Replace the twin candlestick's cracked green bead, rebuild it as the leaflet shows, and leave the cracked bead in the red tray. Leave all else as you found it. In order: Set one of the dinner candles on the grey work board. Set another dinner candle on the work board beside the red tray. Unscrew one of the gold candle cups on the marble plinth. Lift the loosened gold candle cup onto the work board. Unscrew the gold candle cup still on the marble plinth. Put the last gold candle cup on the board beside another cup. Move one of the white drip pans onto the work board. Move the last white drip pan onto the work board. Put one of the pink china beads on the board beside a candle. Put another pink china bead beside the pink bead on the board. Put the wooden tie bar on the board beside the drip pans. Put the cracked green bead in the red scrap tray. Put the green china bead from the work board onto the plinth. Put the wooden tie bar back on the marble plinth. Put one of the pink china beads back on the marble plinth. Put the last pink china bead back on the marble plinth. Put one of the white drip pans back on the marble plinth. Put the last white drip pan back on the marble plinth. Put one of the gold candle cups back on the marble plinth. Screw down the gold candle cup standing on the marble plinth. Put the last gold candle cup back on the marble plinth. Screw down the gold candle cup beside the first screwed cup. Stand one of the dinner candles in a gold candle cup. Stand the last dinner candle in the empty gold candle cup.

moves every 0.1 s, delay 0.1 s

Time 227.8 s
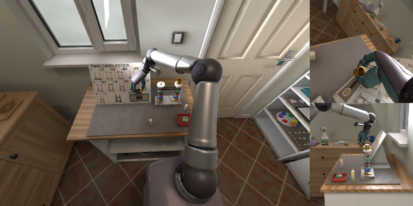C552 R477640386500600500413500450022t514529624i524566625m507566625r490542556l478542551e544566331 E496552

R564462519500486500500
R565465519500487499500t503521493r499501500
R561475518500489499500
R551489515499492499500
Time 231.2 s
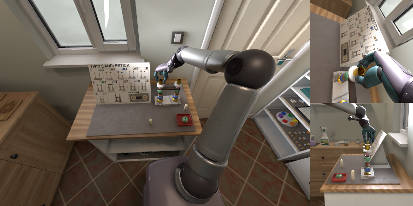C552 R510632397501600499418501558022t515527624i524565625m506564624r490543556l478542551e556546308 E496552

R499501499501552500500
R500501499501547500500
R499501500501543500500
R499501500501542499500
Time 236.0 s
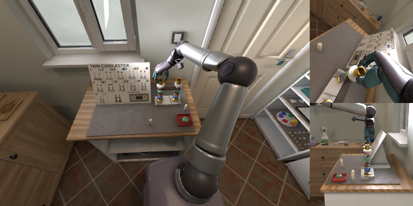C552 R509632397501600500400501504023t512527624i523565625m506564624r490540562l479540556e561558320 E496552

R500499498500570501500t506518495i499491497r500500497l500500498
R500500498500564500500r500500497l500500498
R500500498501558500500
R499500498501552500500r500501498l500501498
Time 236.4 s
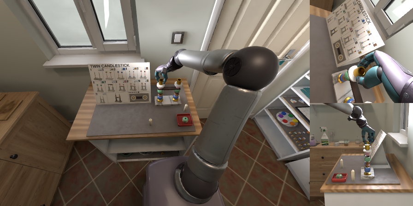C552 R510632397501600499433501574022t512527624i524565625m506564624r490540559l479540553e552542303 E496552

R499499498501547500500
R499499498501543500500
R498499498501541500500t506517496r499501499l500501499
R498499498500542500500
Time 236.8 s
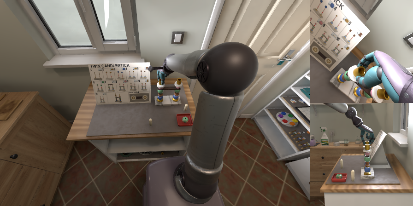C552 R510632397500600499483501598022t513528624i524565625m506564624r490541557l478541552e533536295 E496552

R498500499500544500500
R498499499500547499500t507517495r500501499
R498499500501552499500
R498499500501559499500
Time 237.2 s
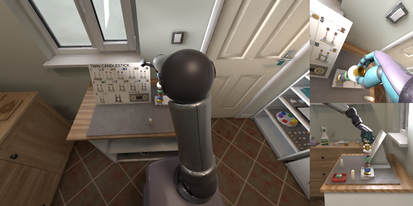C552 R510632397499600499534501594022t514528624i524566625m506564624r490542556l478542551e514538292 E496552

R498499500501565498500
R498499501500569498500
R498499501500570499500
R499499501500571499500
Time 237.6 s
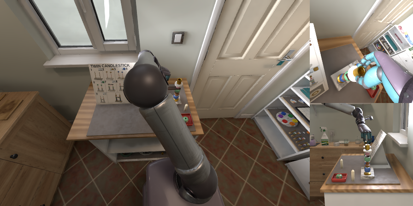C552 R511632397499600500590501544022t514527624i524566625m506564624r490542556l478542551e495548297 E496552

R499499500500567499500
R499500500500561499500
R500500499499546500500
R501499499499527500500
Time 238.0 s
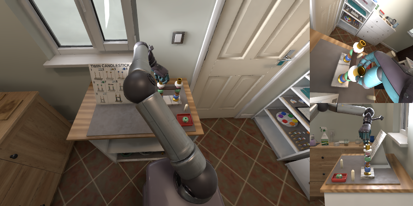C552 R510632397500600501595500469022t514528624i524566625m506564624r490542556l478542551e489565313 E496552

R501499499
hold
hold
hold
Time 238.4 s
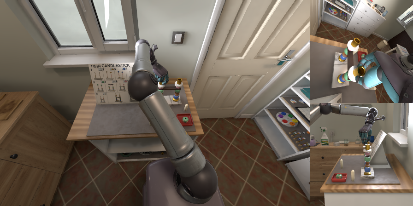C552 R510632396500600500589500454022t514528624i524566625m506564624r490542556l478542551e490570319 E496552

R501499501500483500500t504513497i498492498m500496499r500501500
R502499501500466500500t501504499i499497499m500499499
R502499500500448500500t500499500i500501500m500501500r500499500
R502499500501438500500t499497500i501503500m500504500r500499500
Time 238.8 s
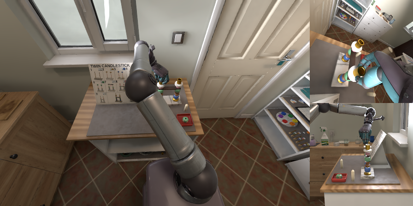C552 R510632397500600500597500476024t515526624i523566625m506564624r490543556l478542551e489567315 E496552

R501499500501432500500t500496500i501505500m500504500
R500499499501430499500
R499499498501429499500i500502500
R499499498501431499500
